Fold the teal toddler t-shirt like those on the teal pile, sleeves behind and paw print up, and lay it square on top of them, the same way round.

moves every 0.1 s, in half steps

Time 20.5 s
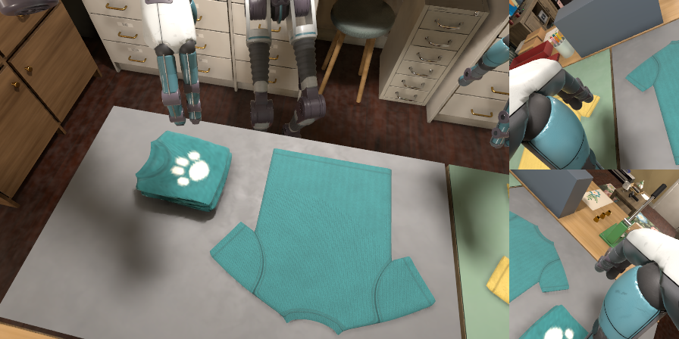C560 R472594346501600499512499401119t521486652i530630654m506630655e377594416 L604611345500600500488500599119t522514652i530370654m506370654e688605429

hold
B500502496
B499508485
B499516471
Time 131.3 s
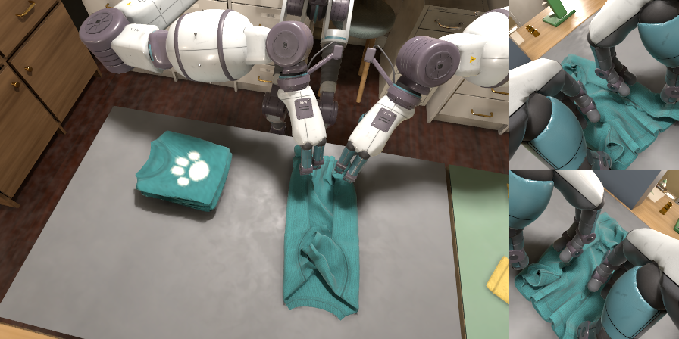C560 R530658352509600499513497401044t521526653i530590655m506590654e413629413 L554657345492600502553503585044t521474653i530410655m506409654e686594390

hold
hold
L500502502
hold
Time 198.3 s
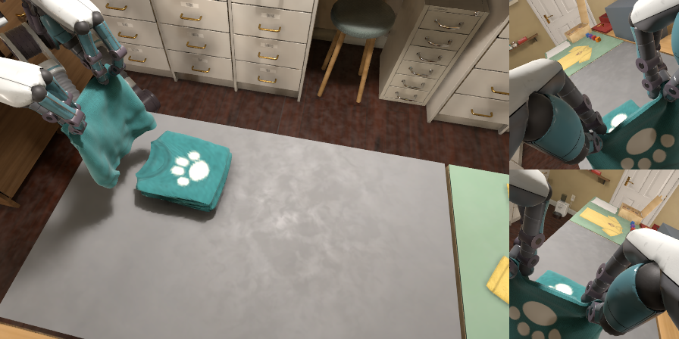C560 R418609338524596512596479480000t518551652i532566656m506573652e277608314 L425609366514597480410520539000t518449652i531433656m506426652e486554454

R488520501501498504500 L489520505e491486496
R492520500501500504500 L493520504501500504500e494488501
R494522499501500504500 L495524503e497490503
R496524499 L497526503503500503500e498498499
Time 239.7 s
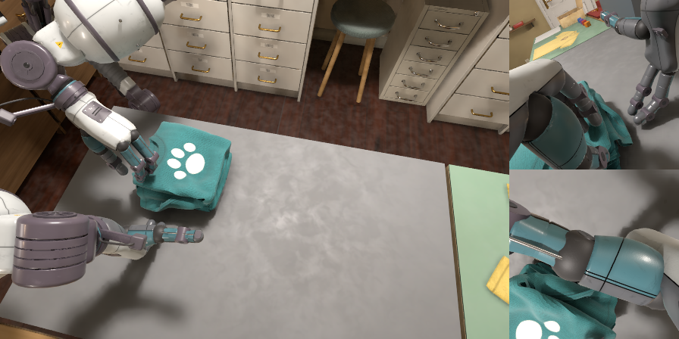C560 R447650316519541589491591460109t654501539i530630654m506630655e328622308 L433648333513596477407520531031t522467653i530417655m506416655e482578432

L490510502496500493500
L492512502497500495500
R500500500 L496512501499500496500
L500512500
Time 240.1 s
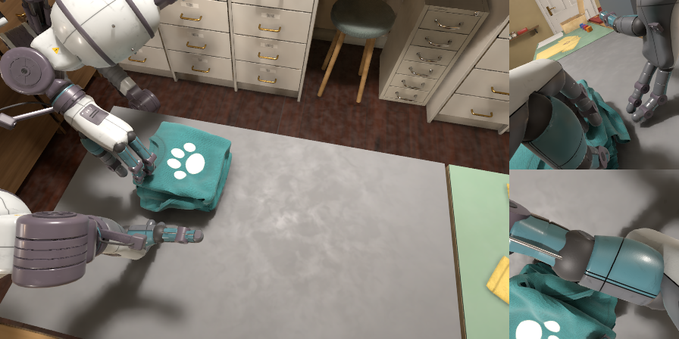C560 R447650316519541589491591460109t654501539i530630654m506630655e328623308 L432650334517596476408524530031t522467653i530417655m506416655e480578430

L502512500
L502512500
L500512500
L500512500
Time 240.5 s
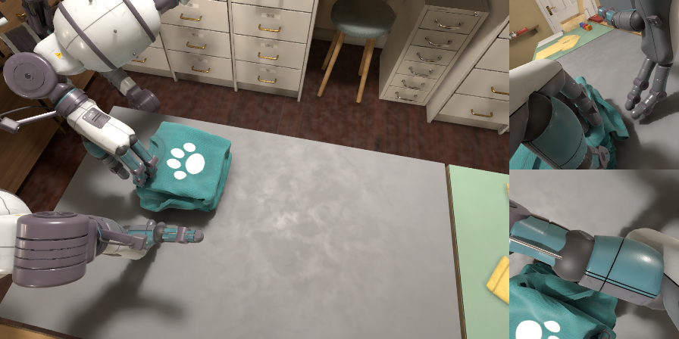C560 R447651316519541589491591460109t654501539i530630654m506630655e328623308 L432652334517596476408524530031t522467653i530417655m506416655e480580430

L500512500
L500512500
L500512500m500501500
L500500500
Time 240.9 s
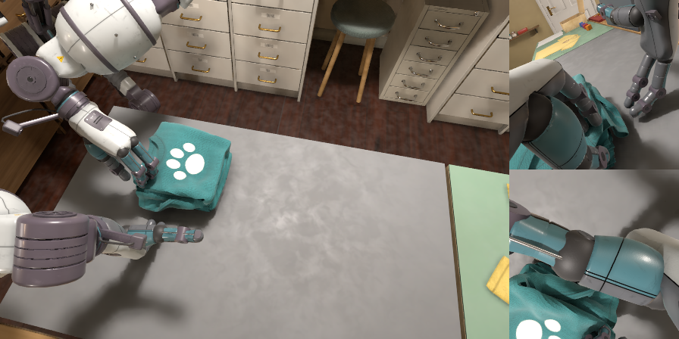C560 R447650316519541589491591460109t654501539i530630654m506630655e328623308 L433654334517595476408525530031t522467653i530417655m506416654e480581429

L500498500
hold
hold
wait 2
L500504500499500494500
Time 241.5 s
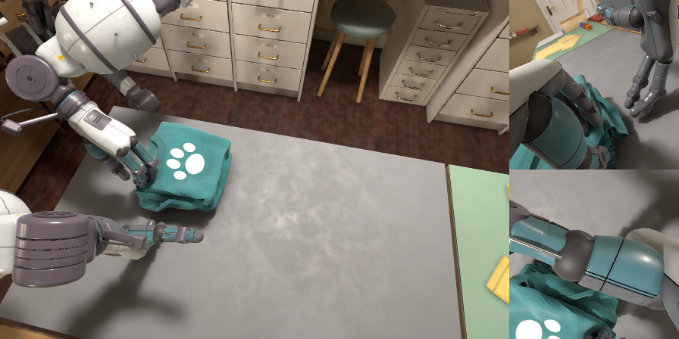C560 R447651316519541589491591460109t654501539i530630654m506630655e328623308 L432653334517596476408524530030t522467653i530417655m506416655e480581429

L498504500495500487500
L496506501494500485500
L496506501496500484500
L498504500498500490500
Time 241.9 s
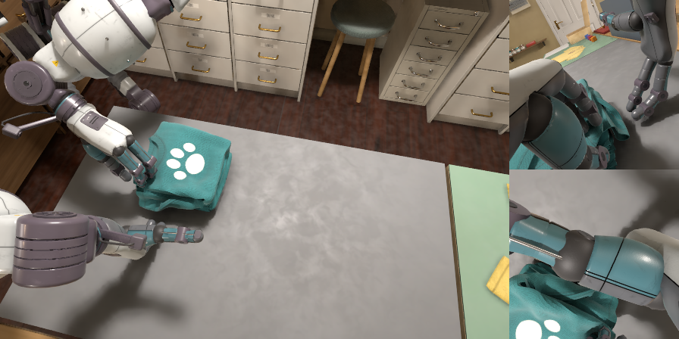C560 R447651316519541589491591460109t654501539i530630654m506630655e328623308 L432654334525593473410533529030t522467653i530417655m506417654e477580426

hold
hold
hold
hold
Lt500497500i500504500m500503500
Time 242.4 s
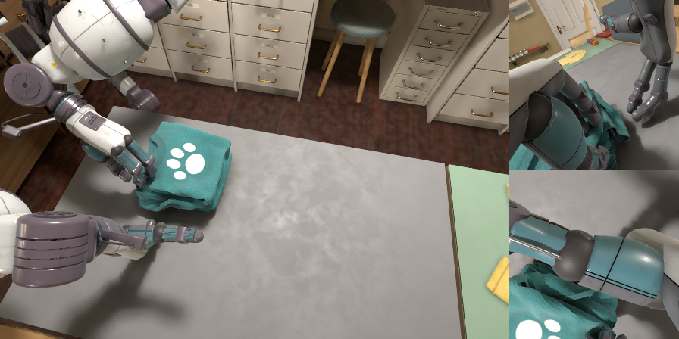C560 R447651316519541589491591460109t654501539i530630654m506630655e328623308 L432654334528592472411536529030t522467653i530417655m506417654e477580426

L502502500t500496500i500506500m500505500
Lt500496500i500506500
L502500500t500496500i500506500m500505500
L502502500500500500500t500496500i500506500m500506500
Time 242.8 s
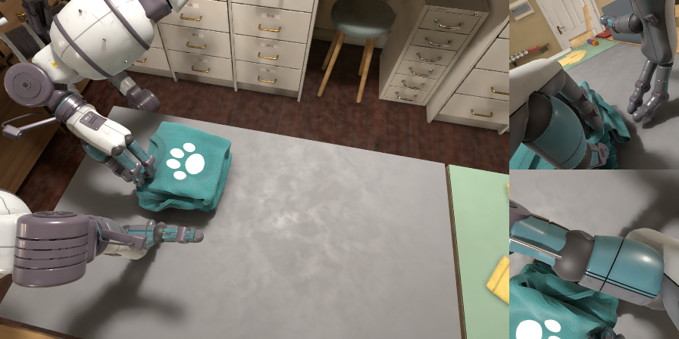C560 R447651316519541589491591460109t654501539i530630654m506630655e328623308 L433654334528592472411536529020t522463653i530424655m506421655e477580426

L502502500t499500500i500507499
L502502500t499501500i500507499m500502499
L504502499i500506500
Li500504500
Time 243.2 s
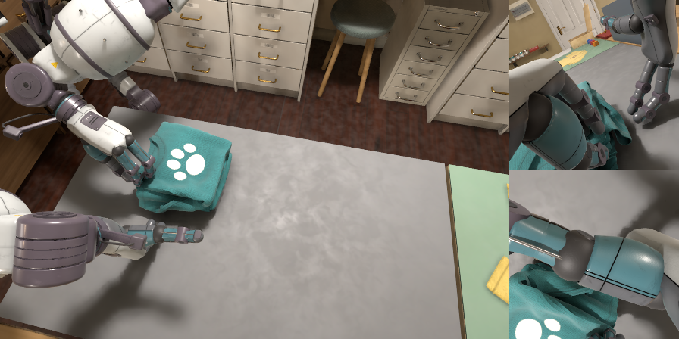C560 R447651316519541589491591460109t654501539i530630654m506630655e328623308 L433654334528592472411536529017t522464654i530431655m506423655e477580426

Li500505500
L502500500i500506500
L504500499i500506500
Lt500492498i500505498m500502499
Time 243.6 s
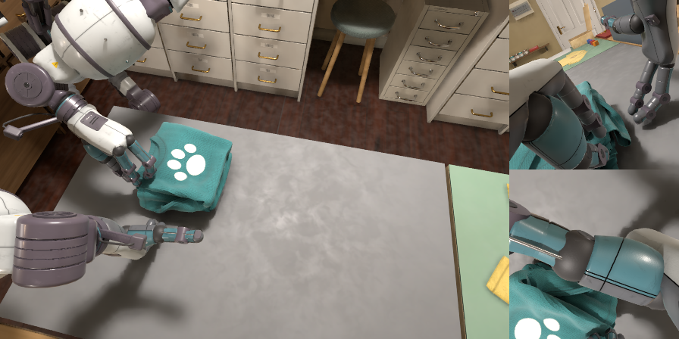C560 R447651316519541589491591460109t654501539i530630654m506630655e328623308 L433654333528592472411536529015t522465654i530436655m506423654e477580426

Lt501480495i499510495m500506498
L502502500t503470491i499515493m500509497
Lt501482494i500509496m500506498
Lt501489496i500507497
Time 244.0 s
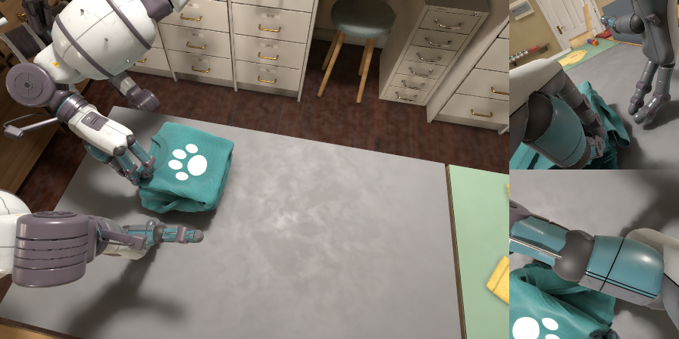C560 R447651316519541589491591460109t654501539i530630654m506630655e328623308 L434654333528592472411536529000t521453651i530440653m506430652e477580427

Lt502490497i500508497
Lt502491497m500500501
Lt502489497i499509497m500501501
Lt502490498
Lt502490497
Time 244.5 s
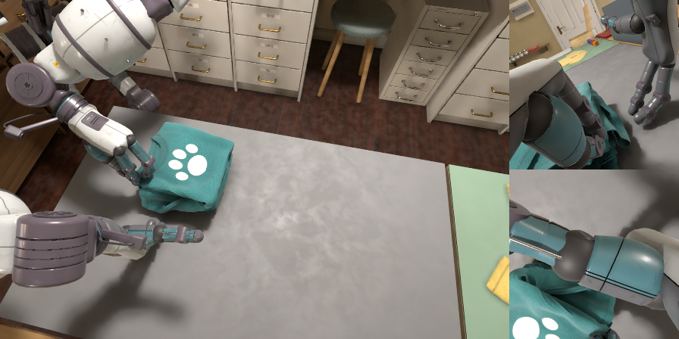C560 R447651316519541589491591460109t654501539i530630654m506630655e328623308 L434654333528592472411536529000t521453652i529440654m506431653e477580427

Lt502485495i500512495m500503499
L500500500t503481493i500515494m500504499
L500498500t503477491i499517492m500506498
L500494500t503477491
L502490500t504483494i495511495
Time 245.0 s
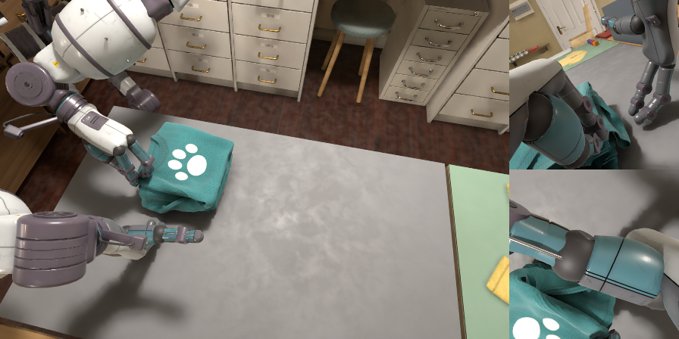C560 R447651316519541589491591460109t654501539i530630654m506630655e328623308 L434653333528592472411536529000t518449651i530442653m505433652e477580427

L502486500t506482493i498514493
L502484500i499516493
L500484500t506481493m501505498
L500484500t506481492i497515493
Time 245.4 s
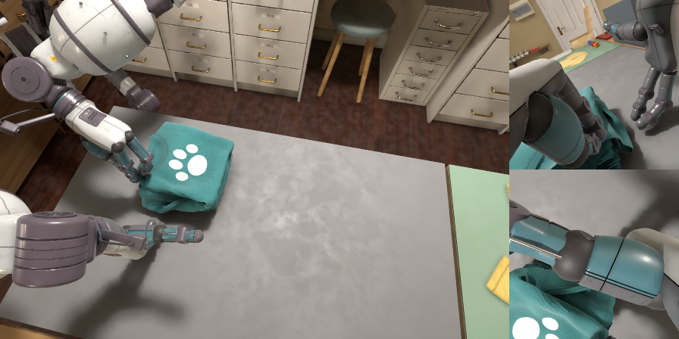C560 R447651316519541589491591460109t654501539i530630654m506630655e328623308 L434650333528592472411536529000t516448651i527441654m505432653e478578428

L502486500t508479492i501517492m501506497
L502488500i501517492m501507497
L501490498t508478491
L500492498t508478491i498517492
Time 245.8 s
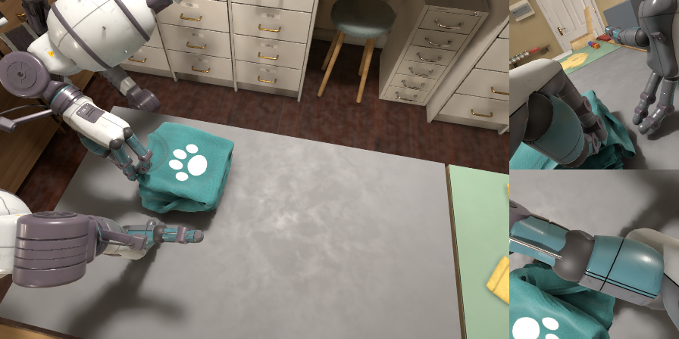C560 R447651316519541589491591460109t654501539i530630654m506630655e328623308 L434648333528592472411536529000t517448651i530443653m506432654e478577428

Lm500508496e496490499
Lt508477490
hold
Lt508476489i498517491m501508496
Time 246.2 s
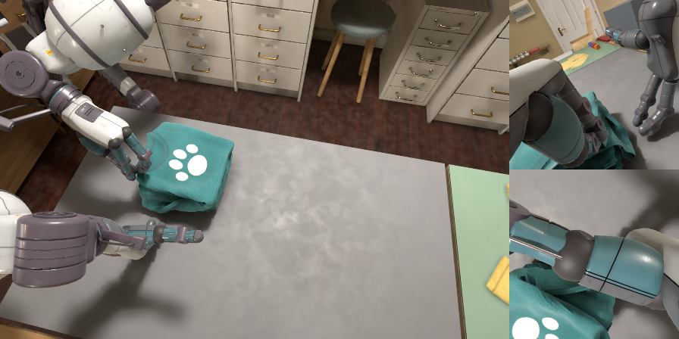C560 R447651316519541589491591460109t654501539i530630654m506630655e328623307 L434647333528592472411536529000t517447650i531443653m505432653e477576428

Lt508475489i498518491
Li498518491m501509496
Li499519490
hold
hold
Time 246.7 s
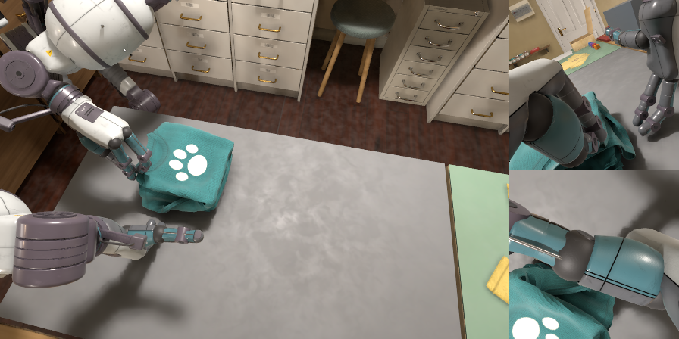C560 R447651316519541589491591460109t654501539i530630654m506630655e328623307 L434647333528592472411536529000t516447650i529443653m506432654e477576428

hold
hold
hold
hold
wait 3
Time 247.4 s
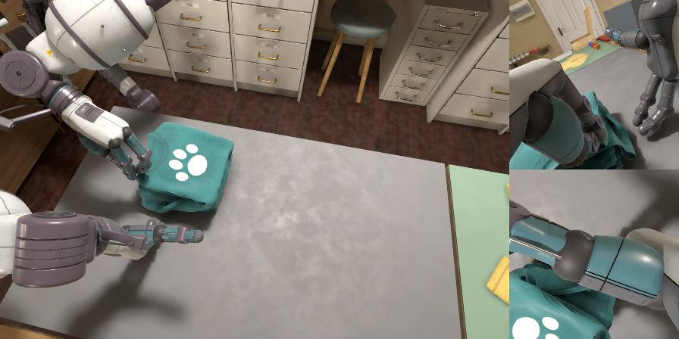C560 R447651316519541589491591460109t654501539i530630654m506630655e328623307 L434647333528592472411536529000t516447650i529443653m506432654e477576428

R501502504 L500498500
R504502507 L500494500
R504502509 L502490500
R504504509 L502488500
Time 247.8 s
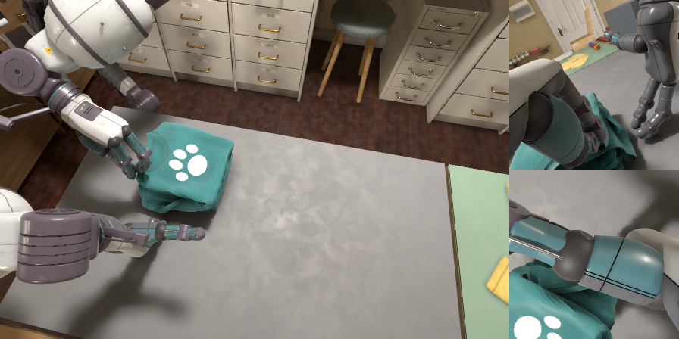C560 R447651317519541589491591460109t654501539i530630654m506630655e329623308 L434646333528592472411536529000t516447650i529443653m506432654e477575428

R504504507 L500488500
R504504507 L500488500
R502502508 L500488500
R502502510 L501488498
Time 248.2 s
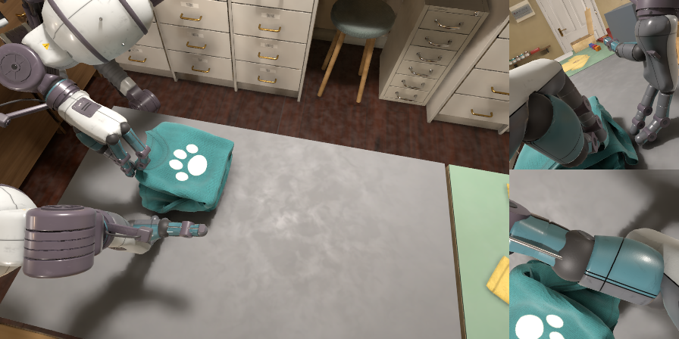C560 R448652319519541589491591460109t654501539i530630654m506630655e329624308 L434643333528592472411536529000t516447650i529443653m506432654e478574429

R502500508 L501488498
R500500508 L500488500
R500500508 L500488500
R500500510 L500488500
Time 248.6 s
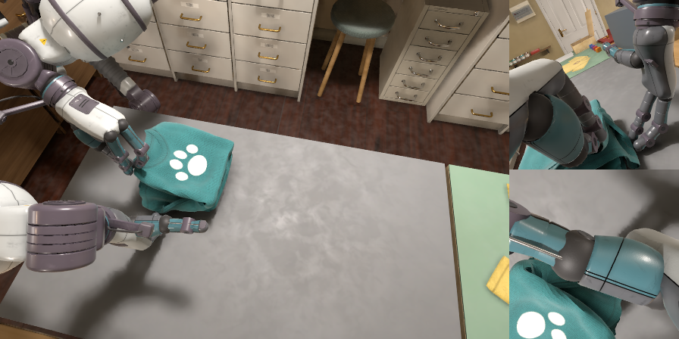C560 R448652321519541589491591460109t654501539i530630654m506630655e329624308 L435641333528592472411536529000t516447650i529443653m506432654e478573429

R502500510 L501488498
R500500510 L501488498e496488501
R500500510 L502488500
R500500510 L500488500
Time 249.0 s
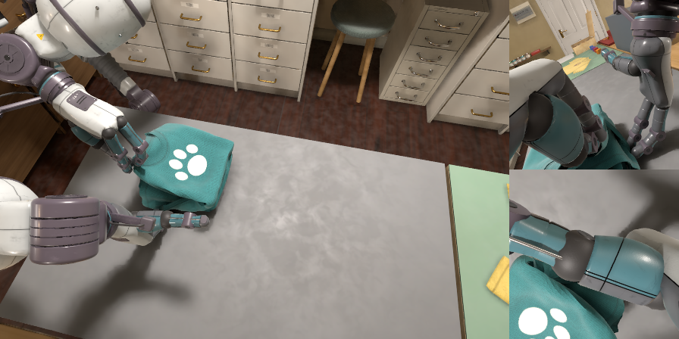C560 R448652323519541589491591460109t654501539i530630654m506630655e328624308 L435638333528592472411536529000t516447650i529443653m506432654e477571430

R503500512 L500490500
R503500512 L500490500
R500500510
L500496500
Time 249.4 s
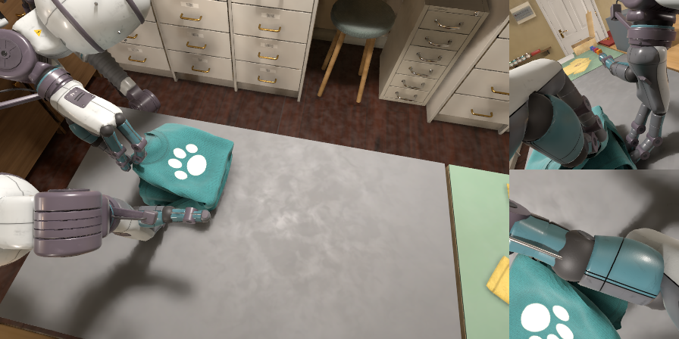C560 R449652325519541589491591460109t654501539i530630654m506630655e328625308 L435636333528592472411536529000t516447650i529443653m506432654e477570430

hold
hold
hold
R502498500
R500494502502500500500
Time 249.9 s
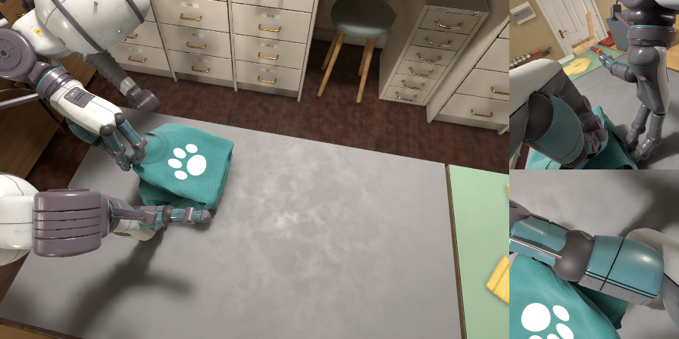C560 R449651325519541589491591460109t654501539i530630654m506630655e328625308 L435636333528592472411536529000t516447650i529443653m506432654e477570430

R500490502
R498488500502500500500
R498488500
R496490501502500500500
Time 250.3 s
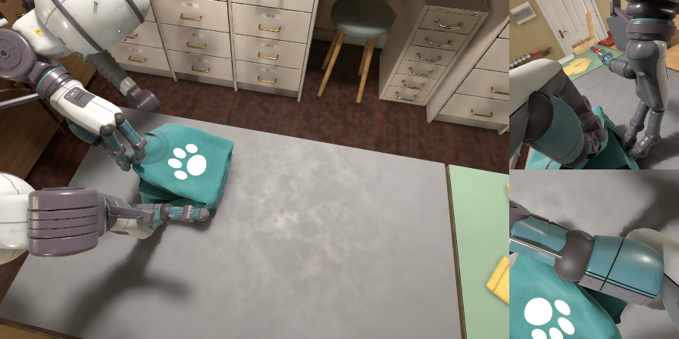C560 R448649326520540590492592461109t654501539i530630654m506630655e328624308 L435636333528592472411536529000t516447650i529443653m506432654e477570430

R496490501
R496490499502500500500
R496488499502500500500
R496490499502500500500
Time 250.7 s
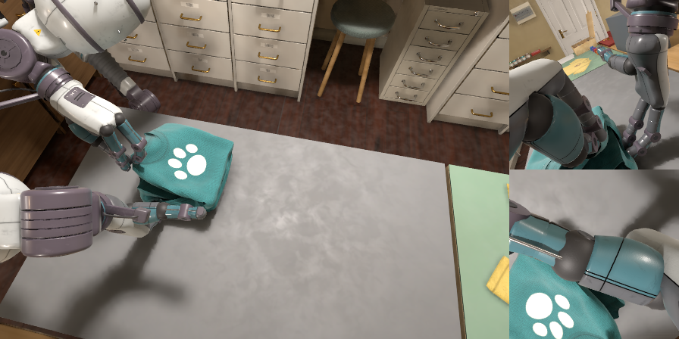C560 R448647326520538590492592462109t654501539i530630654m506630655e328624308 L435636333528592472411536529000t516447650i529443653m506432654e477570430

R496490499502500500500
R496490499502500500500
R496490499502500500500
R496490499502500500500
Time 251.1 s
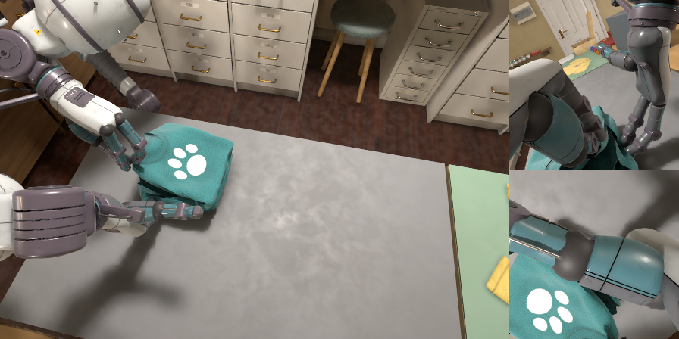C560 R447645326520537591492593463109t654501539i530630654m506630655e327623307 L435636333528592472411536529000t516447650i529443653m506432654e477570430

R496488499504500499500
R498488499
R498490499502500500500
R498490499502500500500
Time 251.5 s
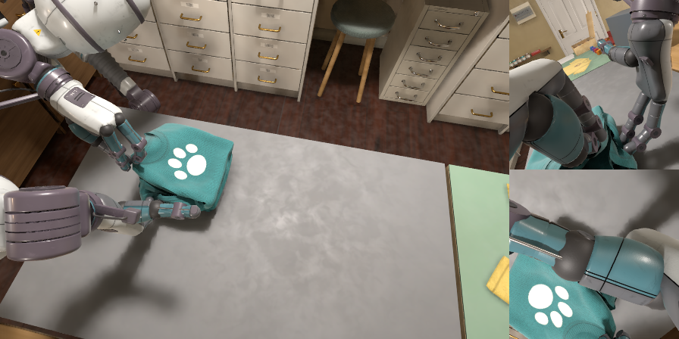C560 R446642325520535591493594465109t654501539i530630654m506630655e327623307 L435636333528592472411536529000t516447650i529443653m506432654e477570430

R496488501
R496488501502500500500
R496490501
R498490500504500499500
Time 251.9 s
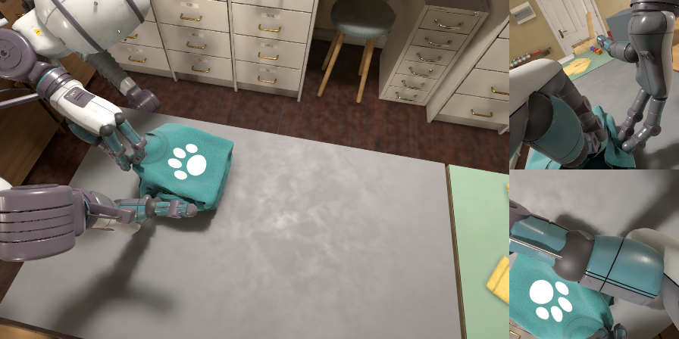C560 R445640325520534592493594466109t654501539i530630654m506630655e326622307 L435636333528592472411536529000t516447650i529443653m506432654e477570430

R499490502e502494500
R499490502e502492500
R499490502502500500500e502494500
R499494502e500494498 L500502500
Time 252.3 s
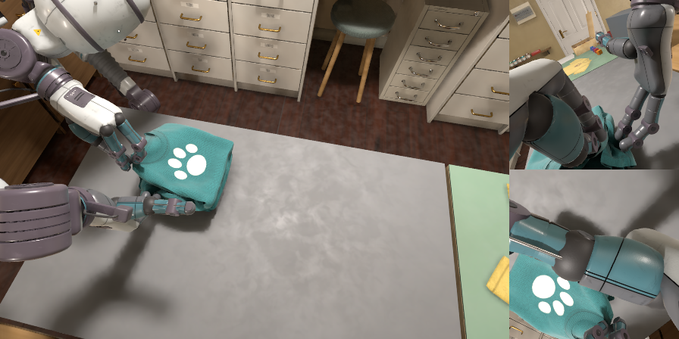C560 R445638326521532592493595468109t654501539i530630654m506630655e326621307 L435636333528592472411536529000t516447650i529443653m506432654e477570430

Re502500500
hold
hold
hold
hold
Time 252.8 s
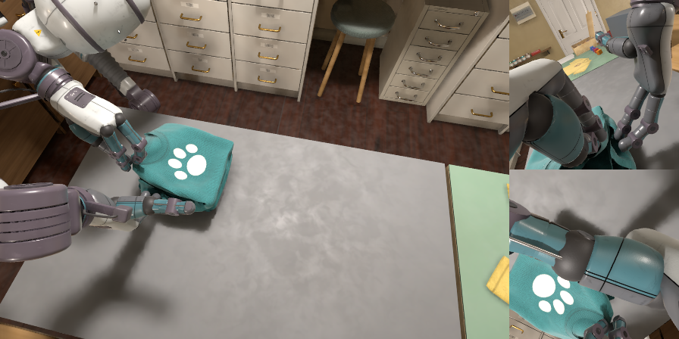C560 R445637326521532592493595468109t654501539i530630654m506630655e326621307 L435636333528592472411536529000t516447650i529443653m506432654e477570430

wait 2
R501504504
R502506508500498500500
R502506510
R502504510
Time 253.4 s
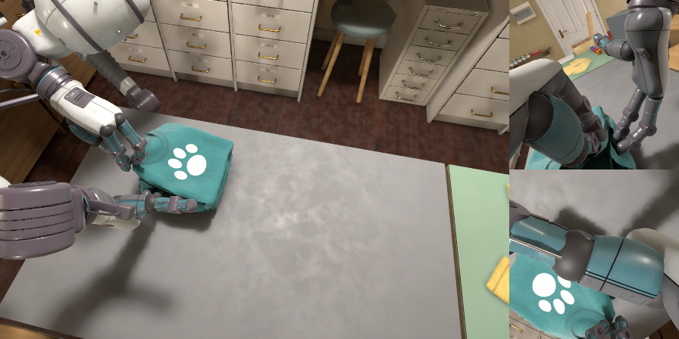C560 R445638327520532593494595468109t654501539i530630654m506630655e326622307 L435636332528592472411536529000t516447650i529443653m506432654e477570430

R502504510
R502502510
R503502512
R503502512
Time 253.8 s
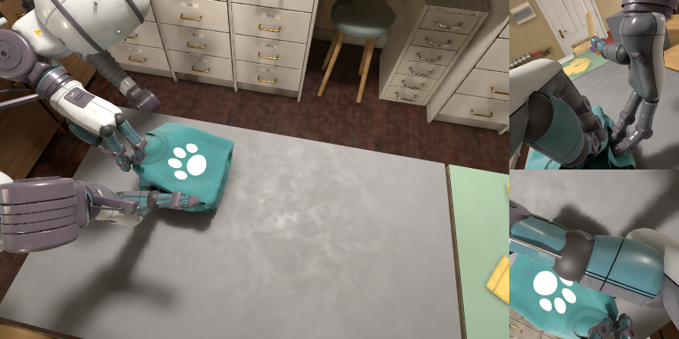C560 R446639329520533593494595468109t654501539i530630654m506630655e326622307 L435636332528592472411536529000t516447650i529443653m506432654e477570430

R503502512
R503502512
R503502512
R503500514
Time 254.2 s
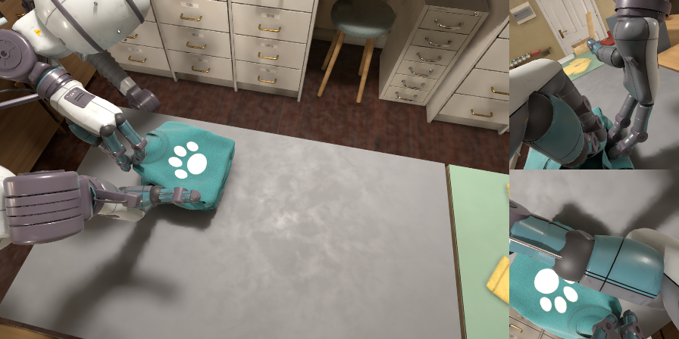C560 R446639332520533592493595468109t654501539i530629654m506629655e326623307 L435636332528592472411536529000t516447650i529443653m506432654e477570430

R503500514
R503500512
R503500512
R503500512
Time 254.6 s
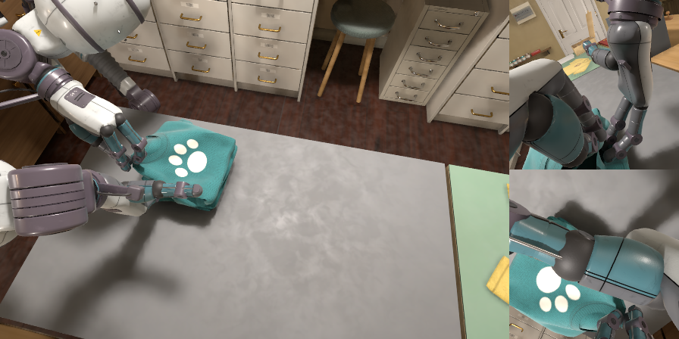C560 R447639334520533592493595468109t654501539i530630654m506630655e327623308 L435636333528592472411536529000t516447650i529443653m506432654e477570430

R503500512
R503498512
R503498512
hold
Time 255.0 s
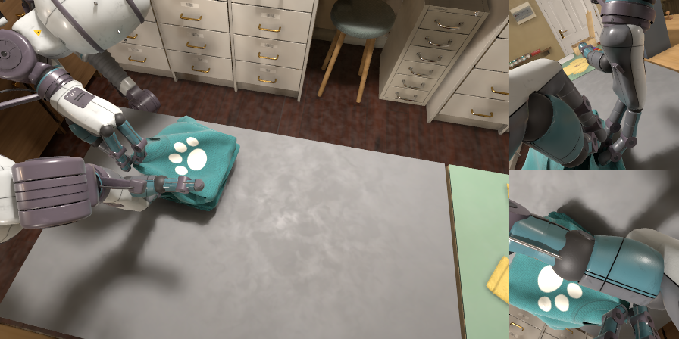C560 R447639336520533592493595468109t654501539i530630653m506630655e327623308 L435636332528592472411536529000t516447650i529443653m506432654e477570430

hold
hold
hold
hold
